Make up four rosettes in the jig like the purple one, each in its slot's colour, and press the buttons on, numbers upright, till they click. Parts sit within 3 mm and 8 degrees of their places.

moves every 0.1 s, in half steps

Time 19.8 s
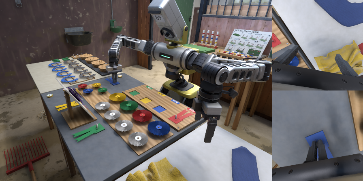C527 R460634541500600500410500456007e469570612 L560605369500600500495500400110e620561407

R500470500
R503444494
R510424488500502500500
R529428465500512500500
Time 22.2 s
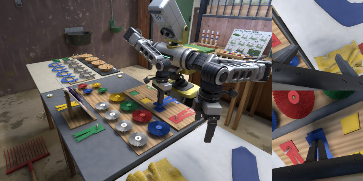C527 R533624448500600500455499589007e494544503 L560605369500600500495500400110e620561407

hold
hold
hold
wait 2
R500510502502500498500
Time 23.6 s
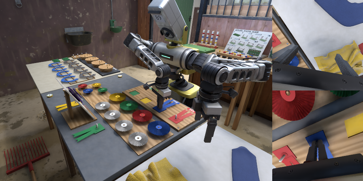C527 R533631448500600506455495589007e494551500 L560605369500600500495500400110e620561407

R500506498489500502500
R500506500490500500500
R500506500494500501500
hold
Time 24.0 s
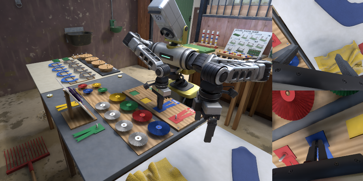C527 R533632448499600499455500589007e493550501 L560604369500600500495500400110e620561407

R500504500
hold
hold
R500500500500500500500
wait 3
R500500500500500500520
hold
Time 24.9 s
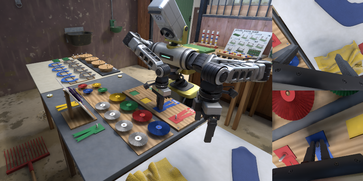C527 R533632448499600499455500589015e493550501 L560605369500600500495500400110e620561407

hold
hold
R500496500500500500505
R500486500
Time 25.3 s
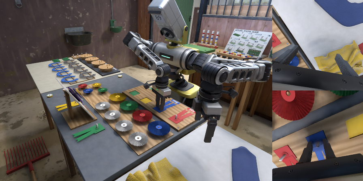C527 R533631448499600499455500589032e493550501 L560605369500600500495500400110e620561407

R498470502
R491450506
R474444518498496502500
R446456539497486506500
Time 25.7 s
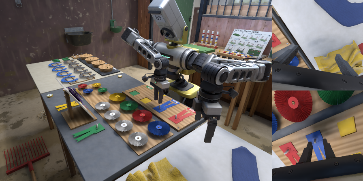C527 R529621451498600498453501588032e491544505 L560605369500600500495500400110e620561407

R419474554494478509500
R400490565492472511500
R395498570492468513500
R393500572492468513500
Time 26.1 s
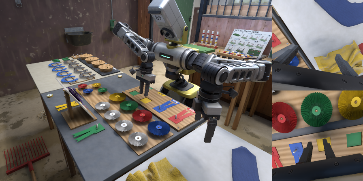C527 R511619463492599492437501578032e476538522 L560605369500600500495500400110e620561407

R393500572490468512500
R391500571490468512500
R392500569490468512500
R389500563488468510500e457520630
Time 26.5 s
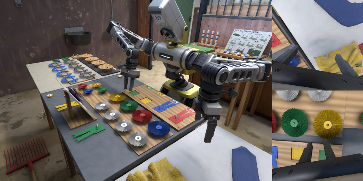C527 R485619480486597479419501558032e463539548 L560605369500600500495500400110e620561407

R384500554488468508505e467530632
R380498545486468508500e479542624
R378500532486468508500
R377500518486468508500 L500500500
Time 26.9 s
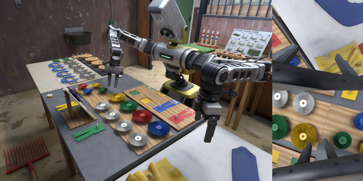C527 R459619489488593466407501537037e458548574 L560605369500600500495500400110e620561407

R374500501484466507500
R375498483485466505500
R382498466485468505500
R399498455485470505500
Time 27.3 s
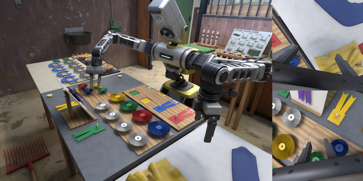C527 R435619485493589455401501517037e455558580 L560605369500600500495500400110e620561407

R419498452487474504500
R446498462491482502500e490514455
R463498467494486501500
R463498467494486501500
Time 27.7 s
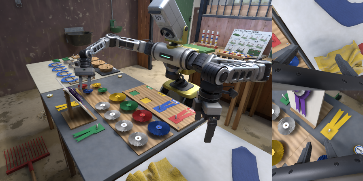C527 R421618476500585447400501500037e453562571 L560605369500600500495500400110e620561407

R456504461494486501500
R446512451492484501500
R448518452492486501500
R463524469
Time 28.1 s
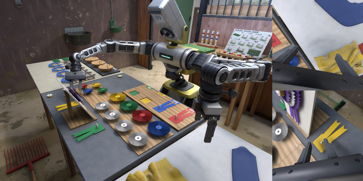C527 R411621468506582444400501490037e452570556 L560605369500600500495500400110e620561407

R482520487
R492510497
hold
hold
hold
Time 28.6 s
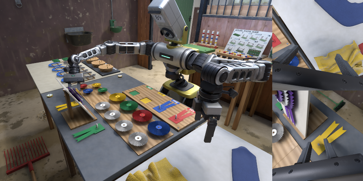C527 R409623466506582443401500490037e452572552 L560605369500600500495500400110e620561407

R500508500
R500518498
R500530498
R500538498502498500500
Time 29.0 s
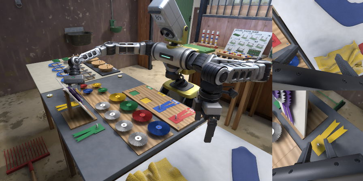C527 R409627466506582443400500490037e452574552 L560605369500600500495500400110e620561407

R500534498
R500524498
R500512500
R500508500500500500464
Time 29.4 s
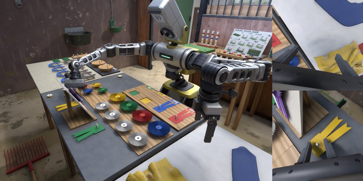C527 R409632465506583444401500489037e452576550 L560605369500600500495500400110e620561407

hold
hold
hold
R502498500
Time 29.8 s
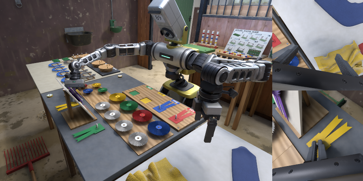C527 R409633466506583444401500489006e452577550 L560605369500600500495500400110e620561407

R500486500
R500470502
R501444506
R506424513500498500500
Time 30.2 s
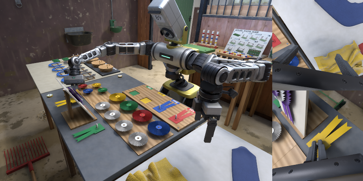C527 R409624466506583444401500489006e452573552 L560605369500600500495500400110e620561407

R518430534500484500500
R529448550500472500500
R531472553498468498500
R528488546500470498500
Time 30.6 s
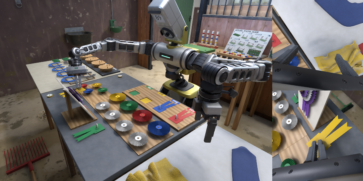C527 R414615475515582445404500473006e452568561 L560605369500600500495500400110e620561407

R523498539500474500500
R522500537500474500500e500494520
R531500551500464500500
R544500569500452500500
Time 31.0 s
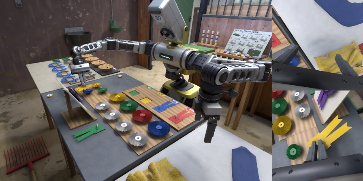C527 R421614486529582451414499448006e452568567 L560605369500600500495500400110e620561407

R559500590500438500500
R572502605500426498500
R584500607500422498500
R591500602502422500500
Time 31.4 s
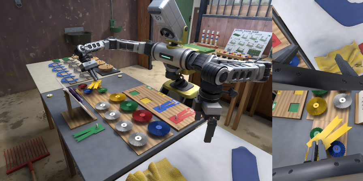C527 R437615508550582473453499412006e453570579 L560605369500600500495500400110e620561407

R599500592502426500500e514496554
R605498581502432498500e517494552
R601500559500442498500e512498535
R589500537500452498500
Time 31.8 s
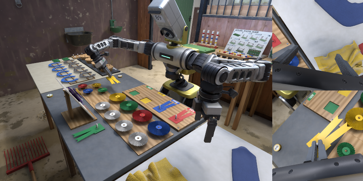C527 R459615523556583498498499400006e456569590 L560605369500600500495500400110e620561407

R568500519502464500500
R547500509500474500500
R542500502500478498500
R549500497500476498500
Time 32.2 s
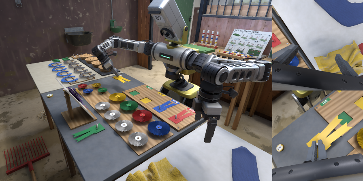C527 R470615525556582510518500402006e456569590 L560605369500600500495500400110e620561407

R570500486500464500500
R588500476500452500500
R596500457500442500500e478486398
R595500440500436500500e482482365
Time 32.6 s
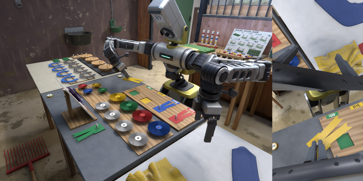C527 R486615519550582527548500412006e453568576 L560605369500600500495500400110e620561407

R585500424500428500500e496484336
R575500416498426500500e519490322
R563498412498428500500e539482332
R550498416498434500500e558462352
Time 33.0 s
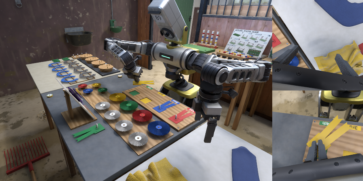C527 R504614500525582551590500456006e456564540 L560605369500600500495500400110e620561407

R535500431500446500500e562454387
R524502447500460500500e553462424
R516502460498472500500e542472449
R512500466498478500500e534484460
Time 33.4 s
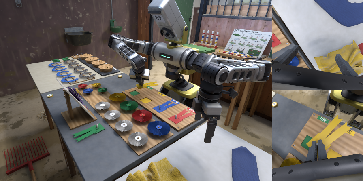C527 R509614489510583556598500483006e467556521 L560605369500600500495500400110e620561407

R516504456500470500500e542500449
R521510443500460500500e555512435
R526524436500464500500e561522434
R525536440498474500500
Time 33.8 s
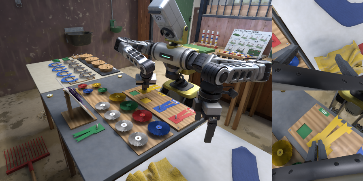C527 R513618477496582557600499508006e478558508 L560605369500600500495500400110e620561407

R516538460498486502500
R507532483
R503520496500500500500
hold
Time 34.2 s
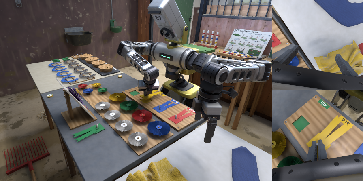C527 R515623473493583556599500512006e483563503 L560605369500600500495500400110e620561407

hold
hold
R500510500504500499500
R500520502508500499500
R500526502508500499500
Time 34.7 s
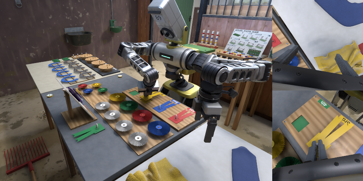C527 R515626473494581559599499512006e484565502 L560605369500600500495500400110e620561407

R500524502508502499500
R500516500
R499506496
R499502494
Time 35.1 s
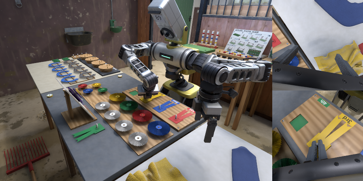C527 R515629473495579562599498511006e485568501 L560605369500600500495500400110e620561407

R499502494498500500500
R499504496494500501500
R498506498489500502500
R500508500489500502500
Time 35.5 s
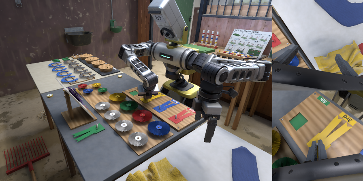C527 R515630473494581559599499511006e485568502 L560605369500600500495500400110e620561407

R500508502492500501500
hold
hold
hold
